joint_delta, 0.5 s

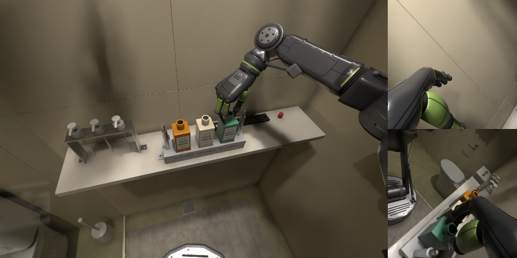R joints 89 28 -83 71 124 -89 -79, 492 -93 153, 0 0 -100, -54 84 0, 16, tips 15 30 124, 24 61 126, 7 60 125, -11 43 56, -22 42 51. L joints 144 21 -68 59 87 -107 33, 423 124 652, 25 -4 -97, -95 16 -25, 96, tips 15 12 123, 21 -106 124, 4 -106 125, -13 -107 122, -28 -104 102. Torso joints 439. Base. Head 2 49. Camera 101 3 529, 66 2 -75, 4 -100 0

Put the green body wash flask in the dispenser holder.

R502501503503500497504486t500503499i500498499m500499499r500500500l501499500 L502501501503501498502500t500500500i500500500m500500500r500500500 B500500500
